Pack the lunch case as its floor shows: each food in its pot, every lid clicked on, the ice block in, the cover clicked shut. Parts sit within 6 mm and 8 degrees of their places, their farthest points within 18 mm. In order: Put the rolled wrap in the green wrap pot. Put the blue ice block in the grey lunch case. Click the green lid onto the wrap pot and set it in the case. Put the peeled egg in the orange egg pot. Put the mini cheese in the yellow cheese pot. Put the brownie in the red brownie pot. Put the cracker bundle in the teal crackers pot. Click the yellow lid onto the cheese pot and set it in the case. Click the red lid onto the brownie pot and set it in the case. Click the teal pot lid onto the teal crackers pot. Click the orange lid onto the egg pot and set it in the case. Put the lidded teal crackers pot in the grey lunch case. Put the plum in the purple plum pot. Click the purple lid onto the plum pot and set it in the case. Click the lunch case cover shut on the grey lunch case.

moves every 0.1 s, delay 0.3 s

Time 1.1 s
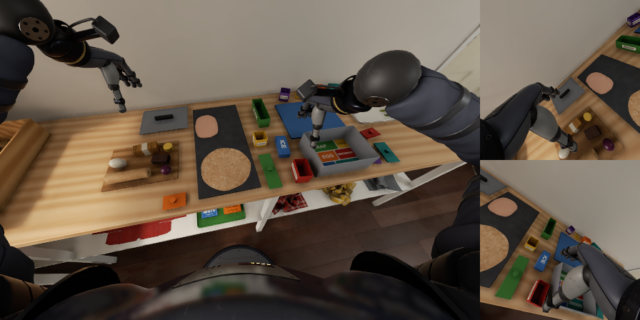C555 R548581334500600500494500600096t515488623i521606624m504606625r487607622l472604602e623560290 L423566350500600500506500400096t515512623i521394624m504394625r487393622l472396602e375560277

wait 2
Li501500500r500511501l500502501
Li502500500m501500500r500542494l502524507
Li502500500m502500500r502563467l506554496
Lr503550448l507560468
Ll505537455
Ll501511465
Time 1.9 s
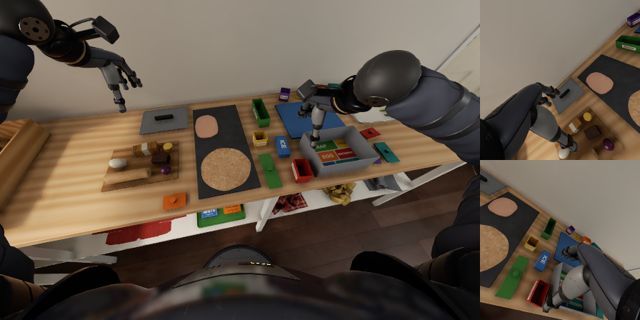C555 R548581334500600500494500600096t515488623i521606624m504606625r487607622l472604602e623560290 L423566350500600500506500400096t515512623i522395624m505394625r487424620l473412608e375560277

Ll500500486
Lt500499500i501502501m500501500r500499495l500499494
L496504497t500491501i501512501m500509500
L491512492500499500500t500489501i500514501m500512500
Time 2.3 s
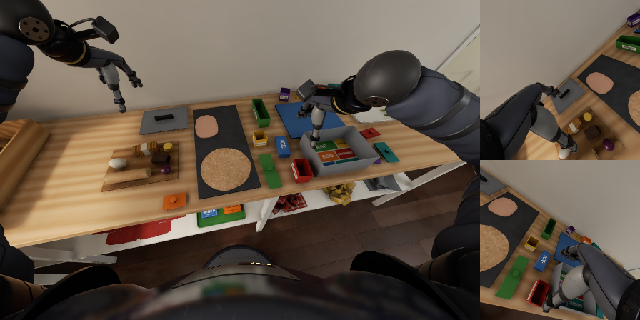C555 R548581334500600500494500600096t515488623i521606624m504606625r487607622l472604602e623560290 L423566350500600500506500400096t515512623i523394624m506394625r490461571l479462564e375560277

L483522486500498500500t500486501i500511500m500512500
L474531480500497500500t500488500i500510499m500512500
L470536476500497500500t500487500i500510500m500512500
L470538475500497500500t500494500i500502500m500503500
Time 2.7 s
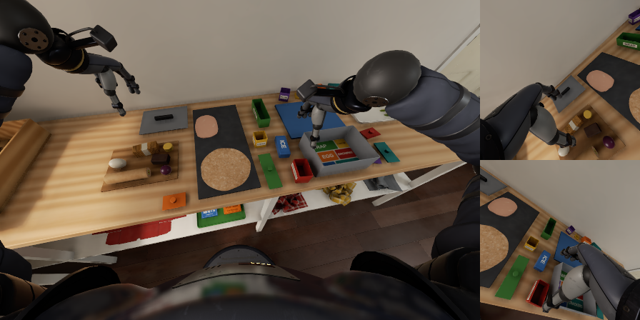C555 R548581334500600500494500600096t515488623i521606624m504606625r487607622l472604602e623560290 L420570348500600500507500400082t515502624i524408626m506404625r490460566l479461560e374560274

L471538477500496500500t501480499i499509500m500509499r500500498l500500498
L472539478500496500500t500497500i500502500m500502500r500500499l501500500
L474541479500497500500t501485498i499510499m500510499r500500498l500500498
L476543480500497500500t499507500i500498500m501500500r500500501l500500501
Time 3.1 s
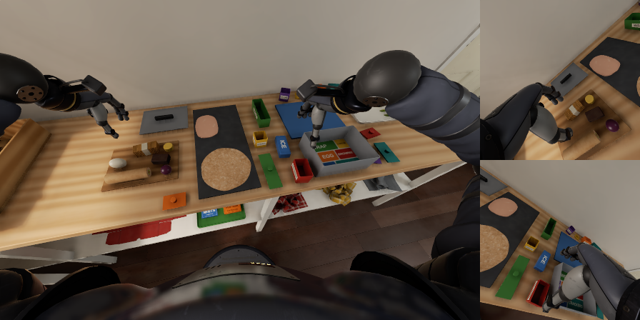C555 R548581334500600500494500600096t515488623i521606624m504606625r487607622l472604602e624560290 L408586337500600500512500401059t515489624i524416625m506414625r490460566l479461560e366561253

L478545483500496500500
L483548487500496500500
L489544491
L494534495500498500500
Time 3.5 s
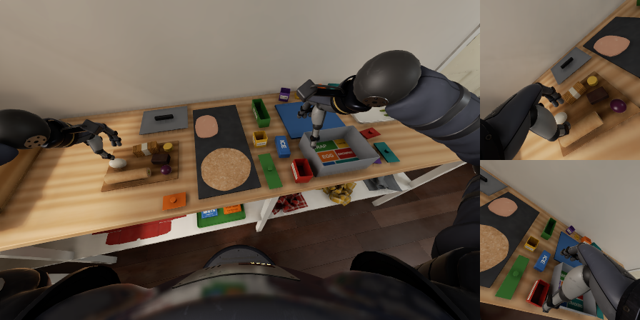C555 R548581334500600500494500600096t515488623i521606624m504606625r487607622l472604602e623560290 L396605328500600500517500402045t515481624i523421625m506421625r490460565l479461559e363551234

L497521498
L499510500
hold
hold
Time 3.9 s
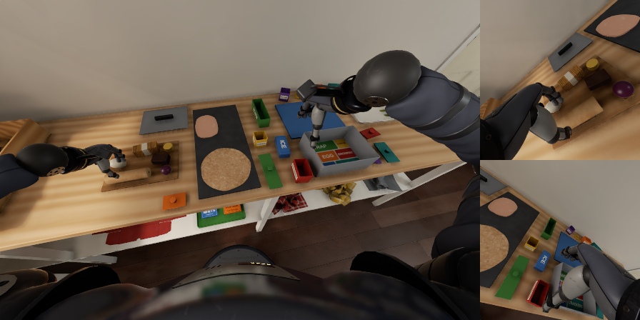C555 R548581334500600500494500600096t515488623i521606624m504606625r487607622l472604602e624560290 L392622324500600500521500402054t515487624i523419625m507419625r490460566l479461560e363550231

hold
L500509500
L500517499
L500520499
L500518500
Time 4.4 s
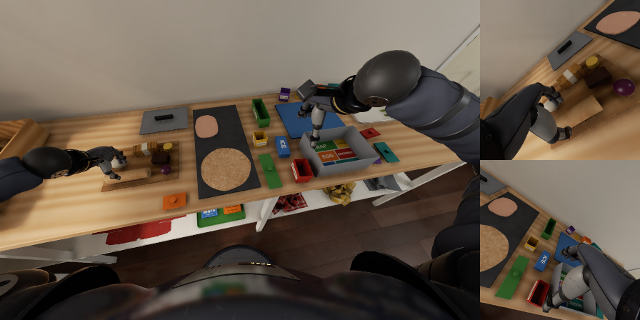C555 R548581334500600500494500600096t515488623i521606624m504606625r487607622l472604602e623560290 L392624325500600500521500402054t515487624i523419625m507419625r490460566l479461560e363551232

L500514500
L500509499
L500504500
hold
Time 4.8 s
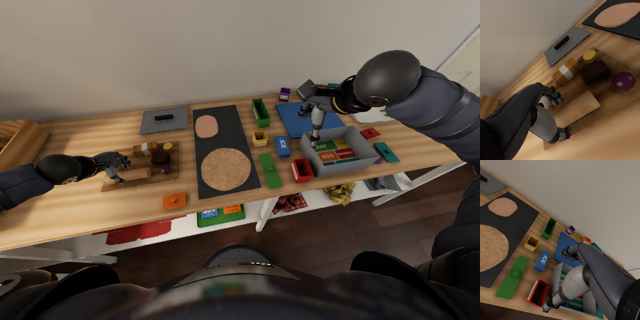C555 R548581334500600500494500600096t515488623i521606624m504606625r487607622l472604602e624560290 L392632325500600500521500402054t515487624i523419625m507419625r490460566l479461560e363554233

hold
hold
L500500500t500494500i500505500m500505500
hold
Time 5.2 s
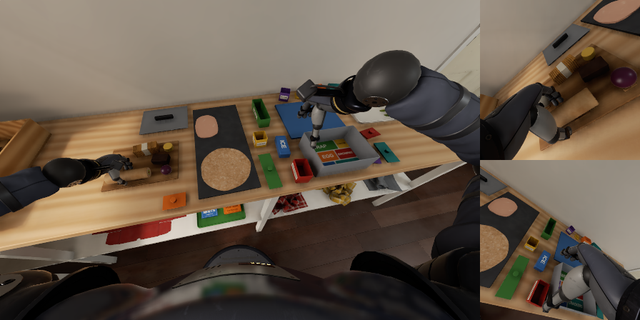C555 R548581334500600500494500600096t515488623i521606624m504606625r487607622l472604602e623560290 L392634325500600500521500402054t515487624i523419625m507419625r490460566l479461560e363555234

L500501499i500505500
Lt500496500i500505500m500504500
L500500500t500496500i500505500m500504500
Li500505500m500504500
Lt500501500i501500500m500504500
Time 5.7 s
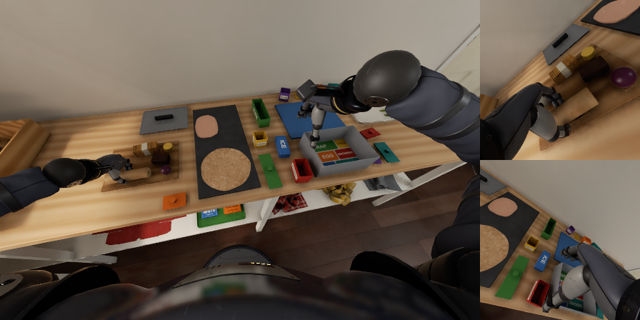C555 R548581334500600500494500600096t515488623i521606624m504606625r487607622l472604602e623560290 L392635324500600500521500402043t515482624i523424625m507424625r490460566l479461560e363555234

Lt500499500i500501500m499500500
Lt501493499i500503499m499501500r500500499l500500499
Lt501489498i499505499m500502499r500500497l501500497
Lt501491498m500503499
Li500505499m500505499r500500497l501499497
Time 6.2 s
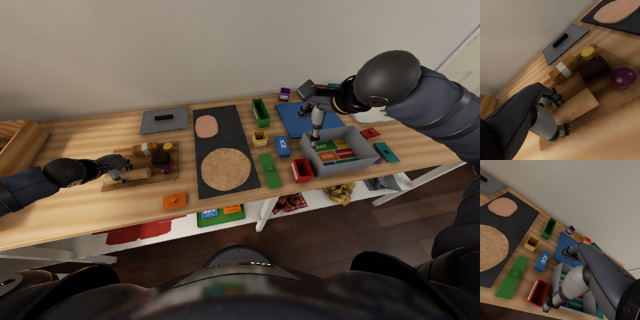C555 R548581334500600500494500600096t515488623i521606624m504606625r487607622l472604602e623560290 L392635324500600500521500402039t515481624i524427626m507428625r490460566l479461560e363555234

Lr500500497l501500497
L501498500t500493499r500500497l500500498
L501494500r500500497l500500498
L500487500
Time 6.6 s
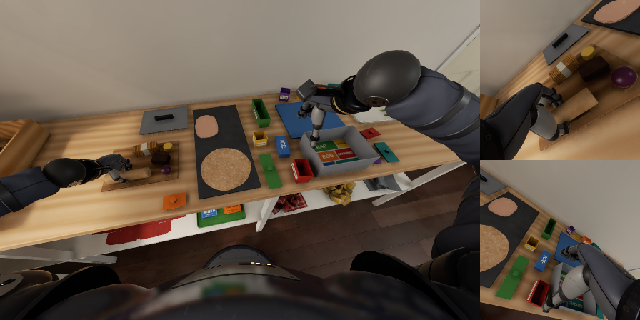C555 R548581334500600500494500600096t515488623i521606624m504606625r487607622l472604602e624560290 L392635324500600500521500402035t515478624i524428625m506428625r490460563l479461557e363555234

L500480500i499505499r500499497l500499498
L500469499
L500461499
L500458500t501493499i500504500r499499499l500499499
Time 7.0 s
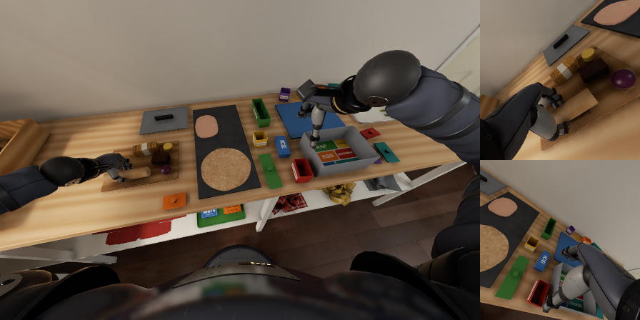C555 R548581334500600500494500600096t515488623i521606624m504606625r487607622l472604602e624560290 L392632324500600500521500402033t515477624i524429625m506429625r491460559l479460554e363554233

L500459500
L500467500
L500477500t500492499i499505499m500504499r500499499l500499499
L500488500
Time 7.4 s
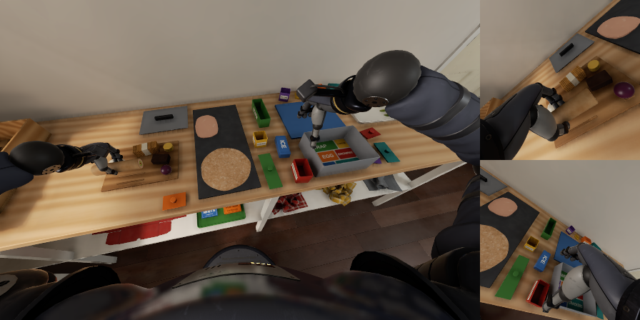C555 R548581334500600500494500600096t515488623i521606624m504606625r487607622l472604602e623560290 L392616324500600500521500402032t515477624i524430625m506430625r490459557l479459552e363548230

hold
hold
hold
B500500497
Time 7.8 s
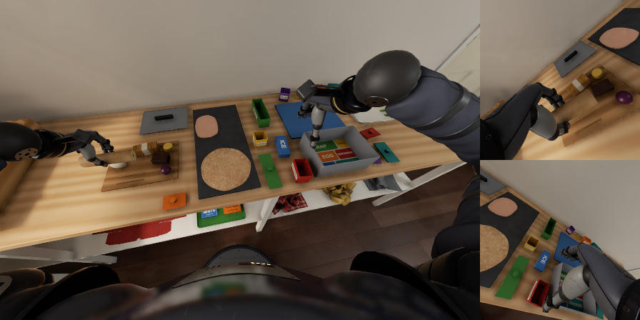C555 R548581334500600500494500600096t515488623i521606624m504606625r487607622l472604602e623560290 L392606324500600500521500402032t514477624i524430625m506430625r490458556l478458551e363545228

B501500489
B502500477
R502500500 L502499501 B502500464
B502500453
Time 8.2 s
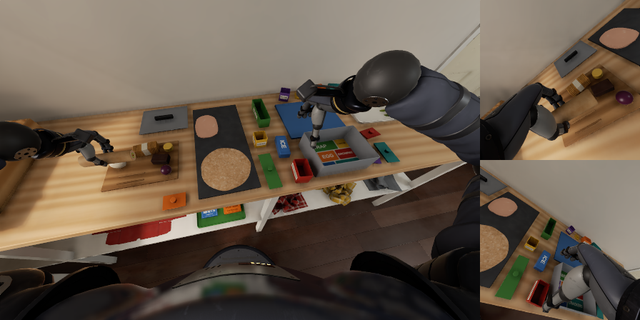C555 R548581334500600500494500600096t515488623i521606624m504606625r487607622l472604602e624560290 L392606324500600500521500402031t514477624i523430625m506430625r490458556l478458551e363545228

B503500444
R501500499 B504500437
B505500431
L501500501 B505500427
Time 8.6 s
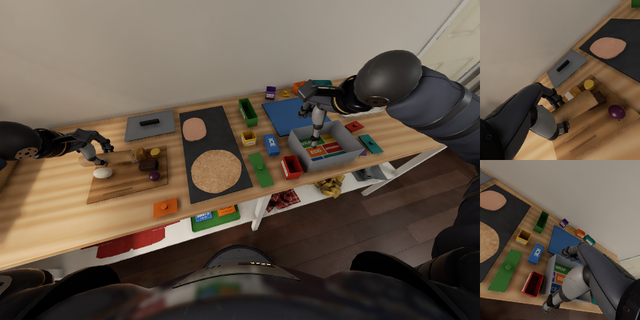C555 R548581334501600500494500600096t515488623i521606624m504606625r487607622l472604602e624560289 L392606325500600500521500402031t514476624i523430625m506430625r490458556l478458551e363545228

R501500500 B504500425
B504500425
B505500427
B505500430
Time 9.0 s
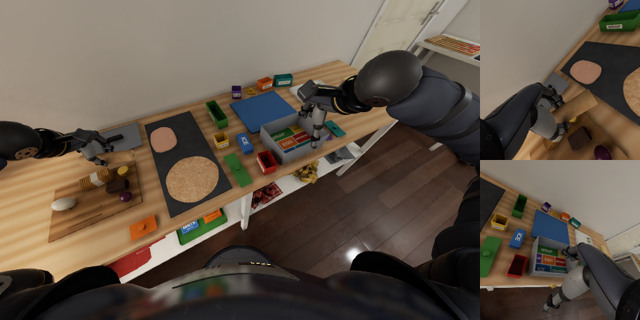C555 R548581334500600500494500600096t515488623i521606624m504606625r487607622l472604602e624560289 L392606325500600500521500402031t514476624i523430625m506430625r490458556l478458551e363546228

B504500436
B503500444
B503500454
L499499498 B502500465
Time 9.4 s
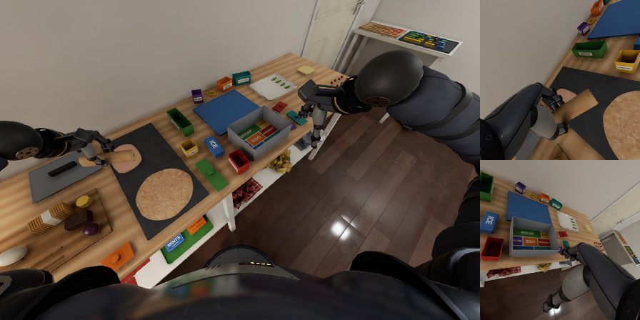C555 R548581334500600500494500600096t515488623i521606624m504606625r487607622l472604602e624560289 L392606325500600500521500402031t514476624i523430625m506430625r490458556l478458551e363546228

R499500500 B501500476
R498500500 B501500488
L499499498
hold
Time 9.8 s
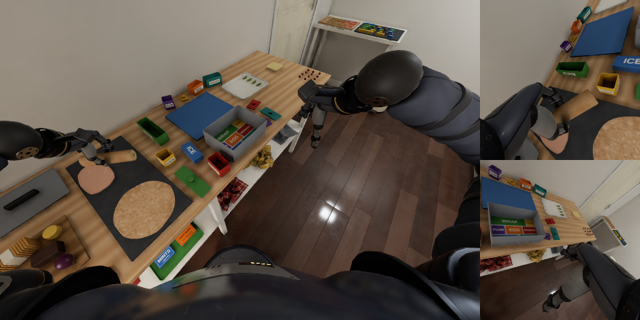C555 R548581334500600500494500600096t515488623i521606624m504606625r487607622l472604602e624560289 L392606325500600500521500402031t514476624i523430625m506430625r490458556l478458551e363546228

hold
hold
L500499500
hold
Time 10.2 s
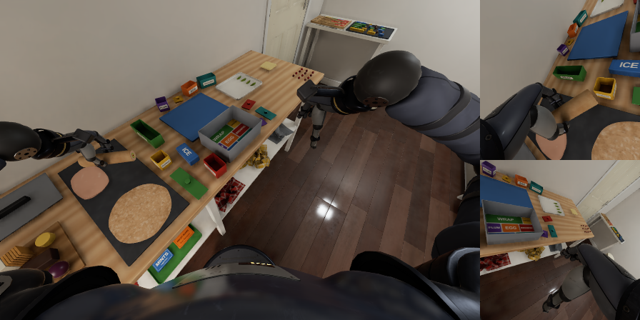C555 R548581334500600500494500600096t515488623i521606624m504606625r487607622l472604602e624560289 L392606324500600500521500402031t514476624i523430625m506430625r490458556l478458551e363545228

hold
L500500501
L500501508500504500500
L500503517500508500500
L501506529500513500500
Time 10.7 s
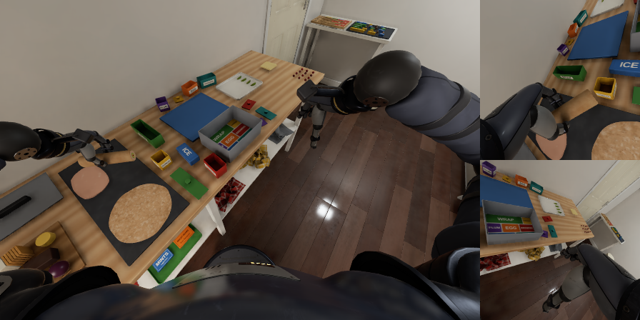C555 R548581334500600500494500600096t515488623i521606624m504606625r487607622l472604602e624560289 L392606324500600500521500402031t514476624i523430625m506430625r490458556l478458551e363545228

L500508539500517500500t502492499r500499500
L500509543500518500500
L500509543500519500500
L500508543501519500500
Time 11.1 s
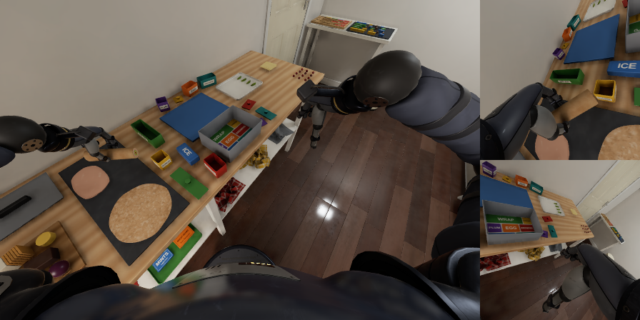C555 R548581334500600500494500600096t515488623i521606624m504606625r487607622l472604602e624560290 L392608332500600500510500400031t514476624i523431625m506430625r490458556l478458551e363552234

L500508542501519500500
L500508542501519501500
L500509543501519501500
L499510542501518501500
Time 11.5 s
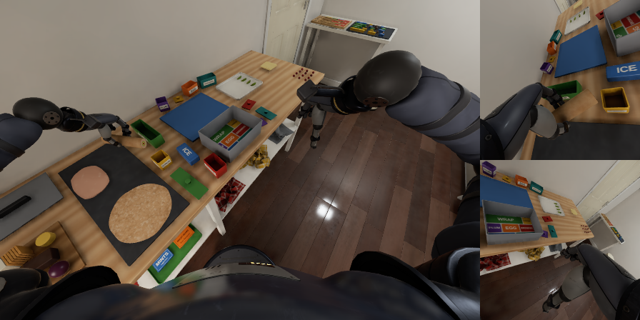C555 R548581334500600500494500600096t515488623i521606624m504606625r487607622l472604602e624560289 L391612351500600499481499402031t515476624i523430625m506430625r490457556l478458551e366567251

L499510540500518501500
L500510531500515501500t500493498
L500509521501510501500
L498506510501506501500
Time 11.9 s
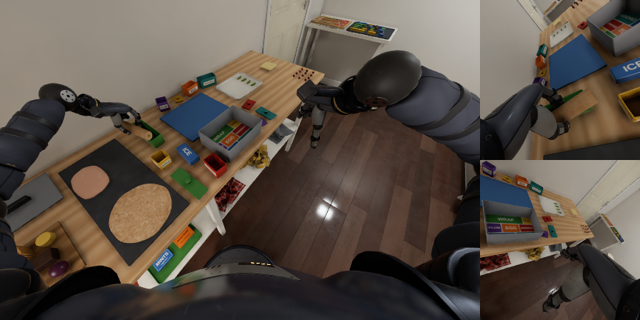C555 R548581334500600500494500600096t515488623i521606624m504606625r487607622l472604602e624560289 L391616370500600500454500411031t515476625i523430625m506430625r490457556l478458551e376576271

L499501503
hold
L500500500
L500500500
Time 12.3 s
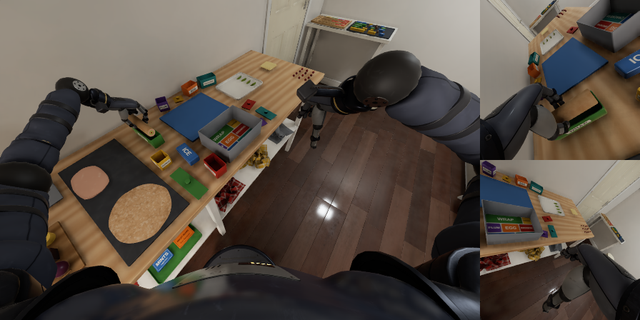C555 R548581334500600500494500600096t515488623i521606624m504606625r487607622l472604602e623560289 L391620380500600500439499421031t515476624i523430625m506430625r490457556l478458551e386576285

hold
hold
hold
hold
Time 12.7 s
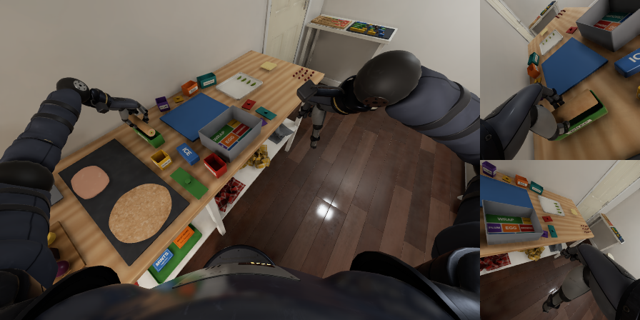C555 R548581334500600500494500600096t515488623i521606624m504606625r487607622l472604602e624560289 L391620381499600500439500421031t515476624i523430625m506430625r490457556l478458551e386576286

L500503501
L501507502500499500500
L501509501
L500508500
L500506500
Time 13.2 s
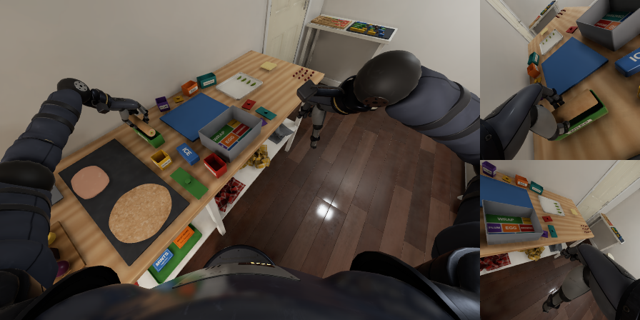C555 R548581334500600500494500600096t515488623i521606624m504606625r487607622l472604602e624560290 L391621381499600500439500421031t515476624i523431625m506430625r490457556l478458551e387576286

L500504500
hold
hold
Lt499493499i500504499
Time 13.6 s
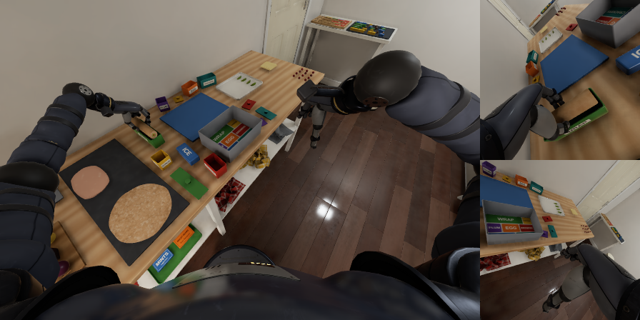C555 R548581334500600500494500600096t515488623i521606624m504606625r487607622l472604602e624560290 L391625381499600500440500420031t515476624i523430625m506430625r490457556l478458551e388577286

hold
Lt500494499i500503499m500502499
L501500499t501498500i500501500m500501500
Lt501501500i500499500m500499500
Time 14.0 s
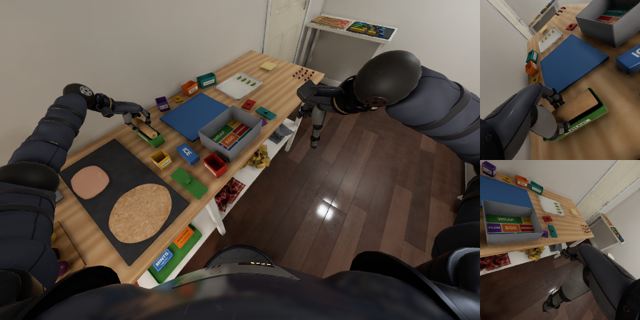C555 R548581334500600500494500600096t515488623i521606624m504606625r487607622l472604602e624560289 L391625381499600500440500420031t514477624i524431625m506430625r490457556l478458551e388578287

L500500500t501502500i500497500m500498500
Lt500503500i500496500m500497500
Lt500507500i500492500m500493500r500500503l500500502
Lr500500504l501502505
